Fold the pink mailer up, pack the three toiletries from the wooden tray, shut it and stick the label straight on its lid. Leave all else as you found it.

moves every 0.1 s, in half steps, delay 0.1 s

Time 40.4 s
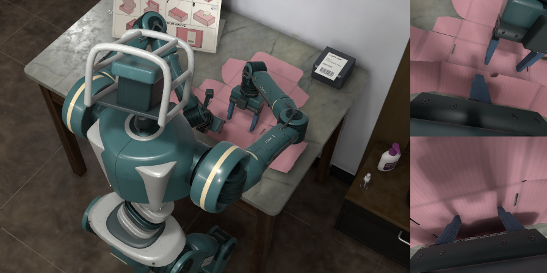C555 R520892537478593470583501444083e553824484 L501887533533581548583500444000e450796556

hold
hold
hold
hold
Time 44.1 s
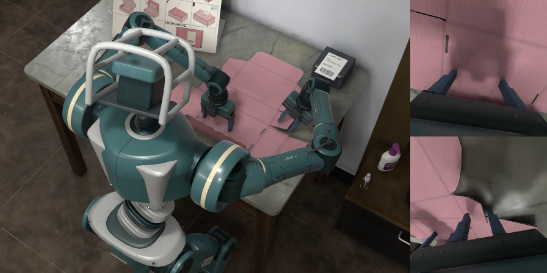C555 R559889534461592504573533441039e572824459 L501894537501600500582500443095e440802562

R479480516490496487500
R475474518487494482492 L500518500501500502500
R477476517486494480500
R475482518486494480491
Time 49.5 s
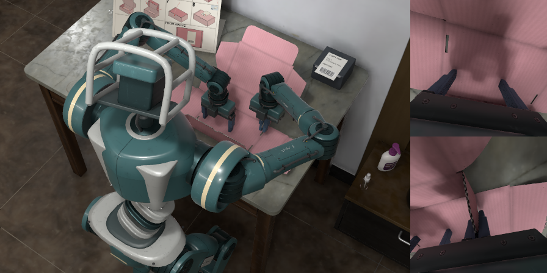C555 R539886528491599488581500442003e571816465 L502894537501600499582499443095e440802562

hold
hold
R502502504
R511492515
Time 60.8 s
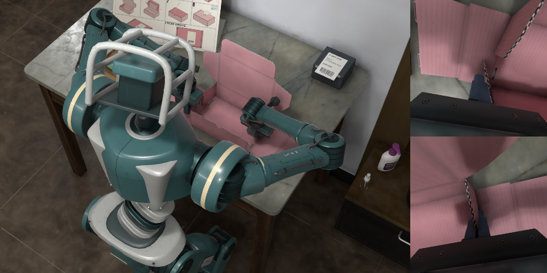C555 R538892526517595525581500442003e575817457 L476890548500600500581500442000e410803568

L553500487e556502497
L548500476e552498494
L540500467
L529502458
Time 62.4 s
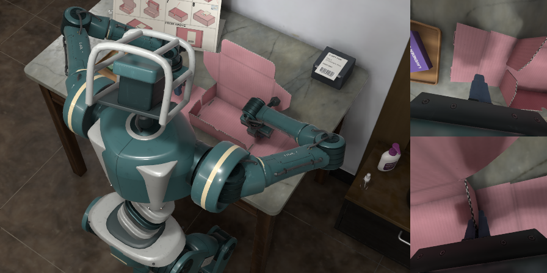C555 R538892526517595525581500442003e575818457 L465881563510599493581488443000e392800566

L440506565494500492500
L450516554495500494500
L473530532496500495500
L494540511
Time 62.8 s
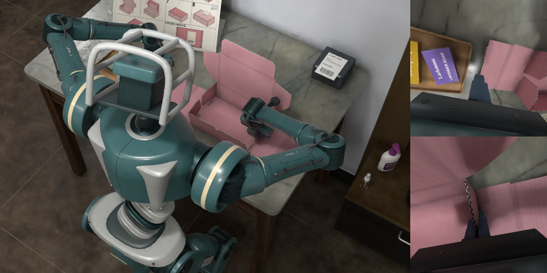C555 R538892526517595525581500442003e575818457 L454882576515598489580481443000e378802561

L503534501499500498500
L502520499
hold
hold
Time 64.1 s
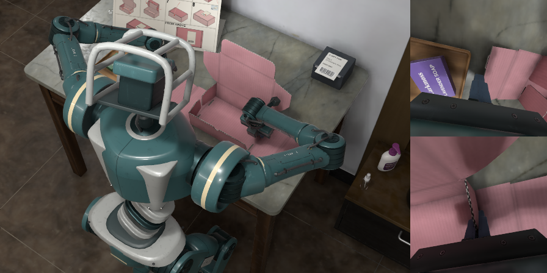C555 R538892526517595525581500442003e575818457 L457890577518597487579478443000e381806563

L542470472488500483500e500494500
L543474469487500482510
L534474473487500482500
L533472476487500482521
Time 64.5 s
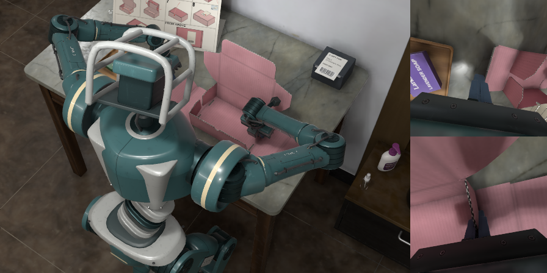C555 R539892526518595525581500442003e575817457 L464883572528594480576466445004e381804562

L530476480489500485500
L528480480491500489521
L526482484494500492500
L526484484495500494520
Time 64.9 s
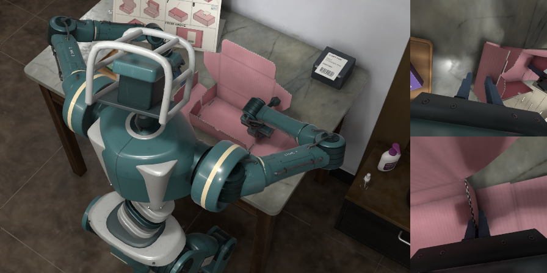C555 R539892526518595525581500442003e575817457 L470877568538588473572453448033e380805562

L528486480
L535488475499500498511
L540492473e532490512
L540498473500500500495
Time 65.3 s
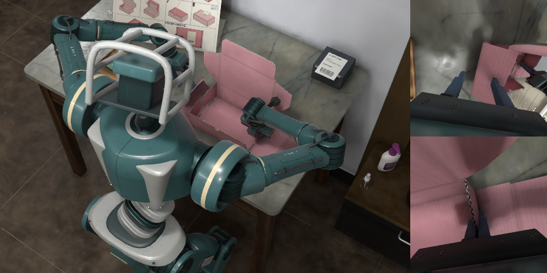C555 R539892526518595525581500442003e575817457 L475874564540587471570450449058e383805563

L539502474
L539506475500500500484
L538510476
L535512480501500502489
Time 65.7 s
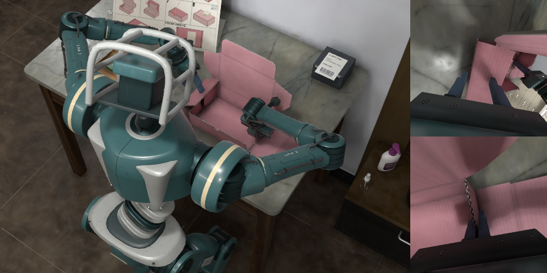C555 R539892526518595525581500442003e575817457 L484873557541586471570450449045e390804565

L533520485506500504500
L530530493514498507504
L521542503525494511500
L515552513534490513503e551478505
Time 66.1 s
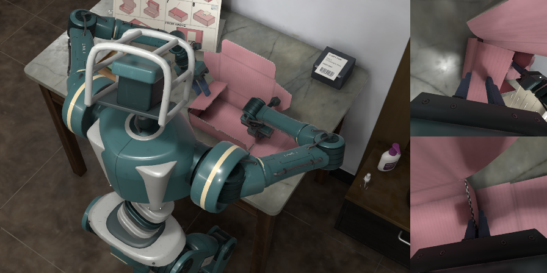C555 R538892526518595525581500442003e575817457 L491872552539589475571454448034e397802567

L512558521539492513500
L511562528539494513500
L511534519538494511500
L506510513540496510496
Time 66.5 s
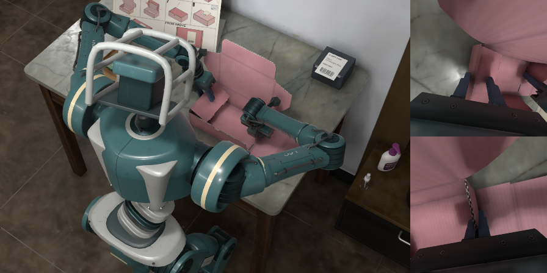C555 R538892526518595525581500441003e575817457 L493880554530595499578475443037e409798568

L502512514540496510500
L501512517538498511497
L499512516538500511500
L498510519538500511500e555498490
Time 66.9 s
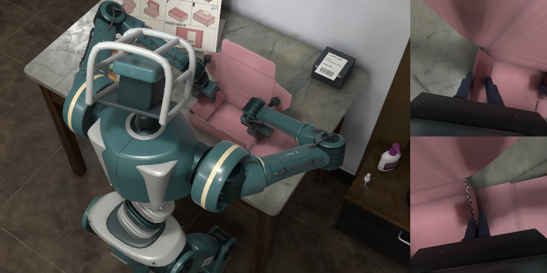C555 R538892526518595525581500441003e575817457 L494882556522594527580498441031e420795567

L497512517538500511500e561498485
L495512518539502513500
L491512519537504514500
L489510520535504515503e544520486
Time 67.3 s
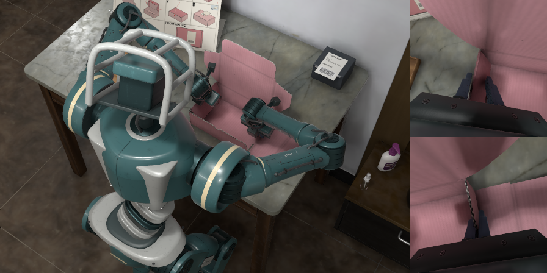C555 R538892526518595525581500441003e575818457 L494883558517584551579520442031e432795564

L488510521533504516500e536528488
L484510518528504514500e522528495
L482512519518500510500e503526501
L481514517507498506505e491524504
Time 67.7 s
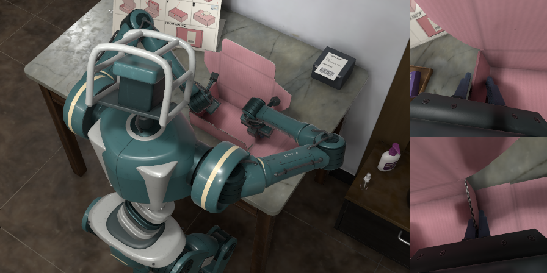C555 R538892526517595525581501442003e575817458 L493884560514571569574539445035e440800562

L482516515
L486514513
L483516512e488516503
L483518512e486522504
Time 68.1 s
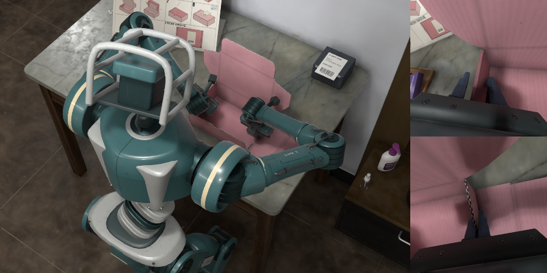C555 R538892526517595525581501442003e575817458 L492885562514569571573541446041e438803563

L483522512
L483522512
L483520512
hold
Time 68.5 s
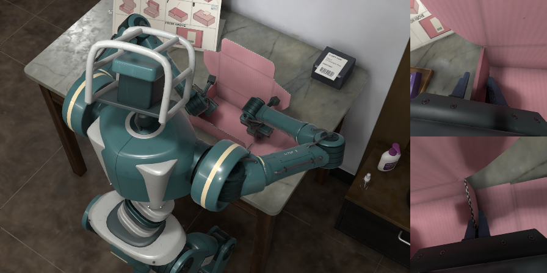C555 R538892526517595525581501442003e574817458 L491887562515569571574540446041e436805563

hold
L484522514
L483528516501498506500e488522503
L484532518e486524504
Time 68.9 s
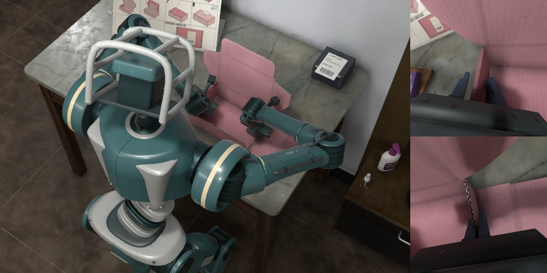C555 R538892526517595525581501442003e574817458 L491887562514569570574540446041e436805563

L483532521502498505500
L483530521
hold
hold
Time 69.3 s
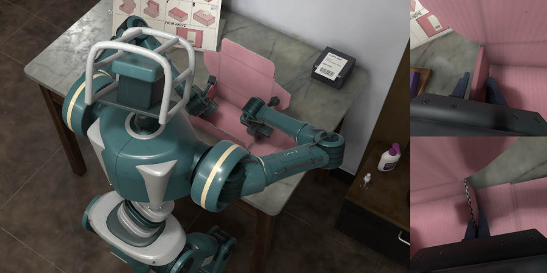C555 R538892526517595525582501442003e574817458 L491888562514570570573540445041e435807563

hold
hold
hold
L485524520502498504497
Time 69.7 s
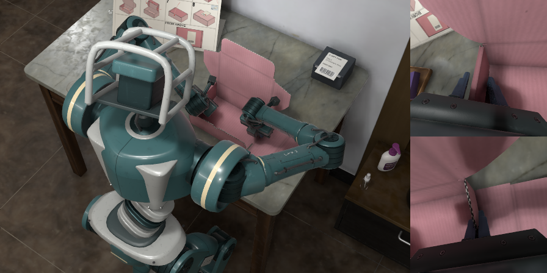C555 R538892526517595525581501442003e574817458 L491888562514570570573540445041e435807563

L493510514496498502500
L498494510491496500496
L502488505483494497500
L501490502474494496496
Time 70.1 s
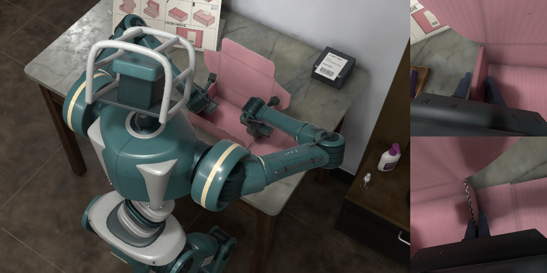C555 R538892526516595525581501442003e574817458 L492888562514575565574536443035e433806564

L500498496468496497500
L499502494465494496497
L498506492463494495500e462490509
L498508492463496495497e459494508
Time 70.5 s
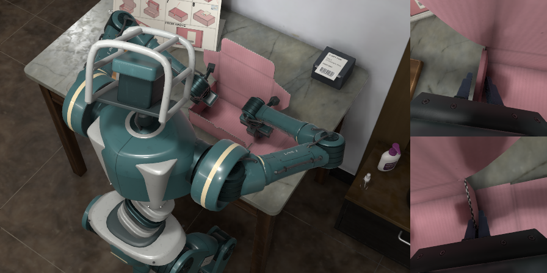C555 R538892526517595525582501442003e574817458 L492887561514588546578519440029e425805566

L499506494465496496500
L499506494468496497500
L500506496479498498500
L502502499488498499500
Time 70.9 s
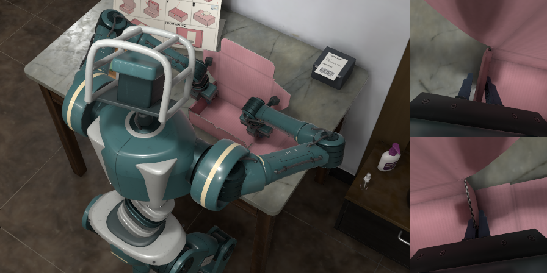C555 R538892526517595525582501442003e574817458 L491888559515596524580502440026e418804567

hold
hold
L500502500
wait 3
L500502500
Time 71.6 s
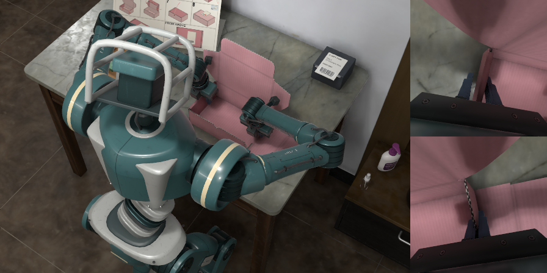C555 R538892526517595525582501442003e574817458 L491888559515597521580500440026e417805568

hold
hold
hold
R502516495497500499490 L502502499500500500487
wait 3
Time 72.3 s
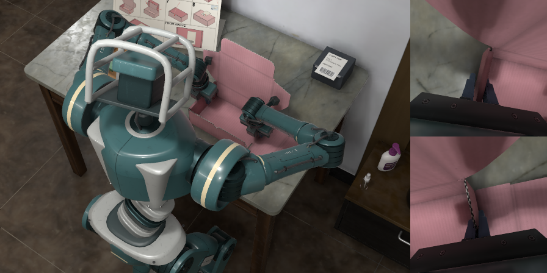C555 R538892526517595525582501442003e574817458 L492888559515597521580500440016e417805568

R501512497497500499512 L499500503500500500487
R498504505501500497500
R494496511503502497526
R489488518505502496500
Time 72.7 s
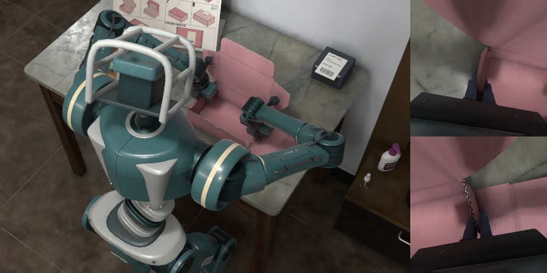C555 R538892527518595525581500442012e574817458 L492888559516597521580500440009e416805568

R491482519505502496521 L500502500
R493480519505502496500 L500508500
R489486518506502495500 L500510500
R480494518512500492500
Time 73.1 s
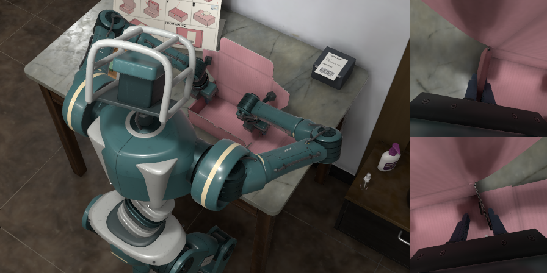C555 R536889530521594528580500440043e573816462 L491888559516597521580500440009e416805568

R474500521512500492500
R474502525
R481502531
R486502533
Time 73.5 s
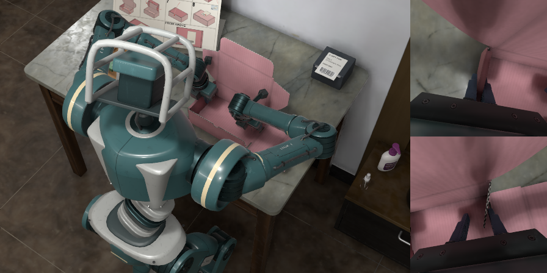C555 R531888535525590534580500440043e569817467 L492888559516597521580500440009e416805568

R492500535
R496500535
R500484515498500501500
R502456479495500504500
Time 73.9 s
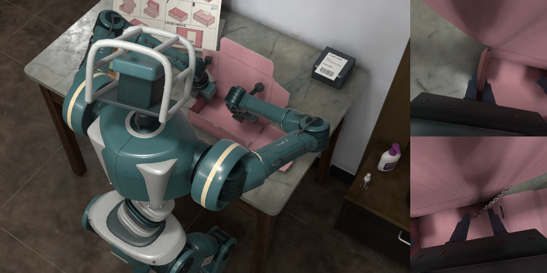C555 R529888542525591534580500440043e566818472 L492888559516597521580499440009e416805568

R506438447490500507493 L499510498
R511442427485500511500
R510450416482500513486
R508458406480500514500
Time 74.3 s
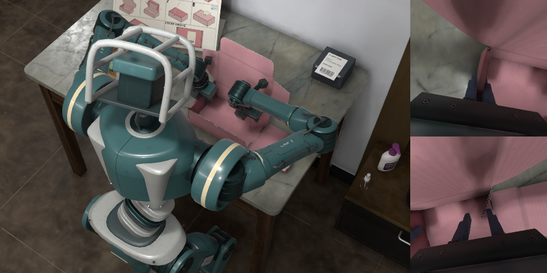C555 R530877533521594528580500440036e571811466 L492888559516596521580499440009e416805568

R495468403479500516489
R478480403479500516500
R459490405480500514491
R448496405480502514500
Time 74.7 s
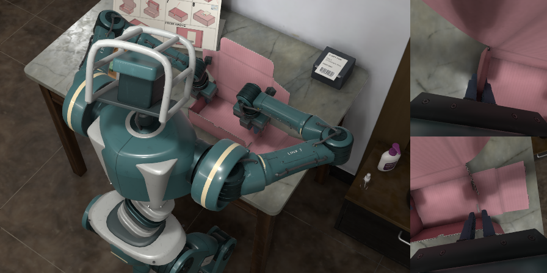C555 R530870515511598516580501441016e577807454 L492888559516596521580500440009e416805568

R448510416482502513494
R459530433485500511500
R474556457490500507500
R491580480495500502500
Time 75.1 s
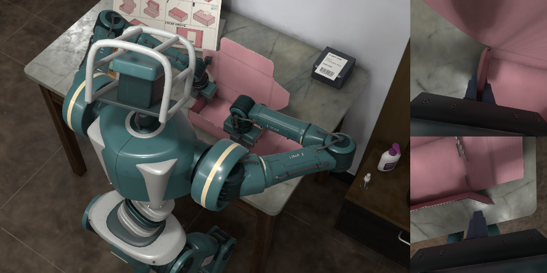C555 R519870496502600504580500440000e578810450 L492888559516596521580499440009e416805568

R505584498
R519568507e498522495
R532542512 L499510498499500503500
R544520515
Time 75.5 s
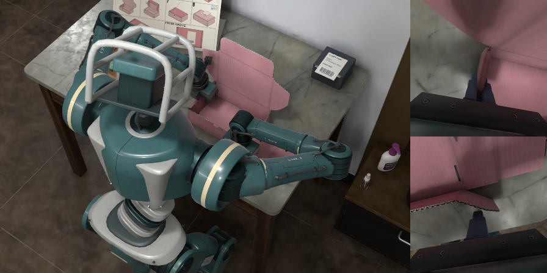C555 R519888493500600500580500440000e577817449 L492888559516596521580500440009e416805568

R550506517
R548498524
R543496531
R536494541
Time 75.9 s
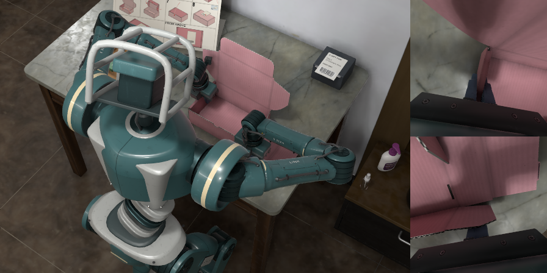C555 R529890497500600500580500440000e579816445 L492888559516596521580500440009e416805568

R526492547
R512490551
R500490553
R487490552
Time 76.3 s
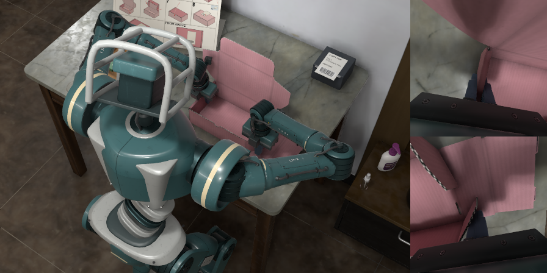C555 R534889505500600500580500440000e578815449 L492888559516596521581500441009e417805568

R478492548
R468494541
R460496533
R451498522
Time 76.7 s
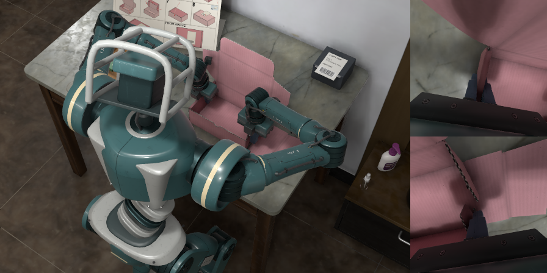C555 R531887516500600500580500440000e574815459 L492888559516596521580500441009e416805568

R449502508
R447504495
R476500487
R527492483
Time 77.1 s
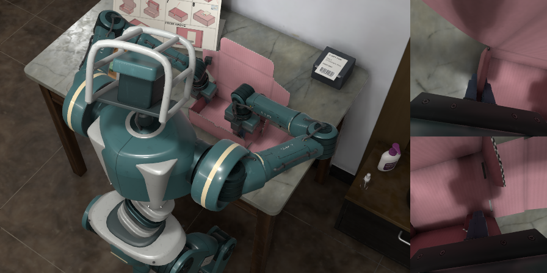C555 R519886519500600500580500440000e570817466 L492888559516596521580500440009e416805568

R570486479501500502500
R582480473502500505500
R587476465503500507500
R591476458506500508500
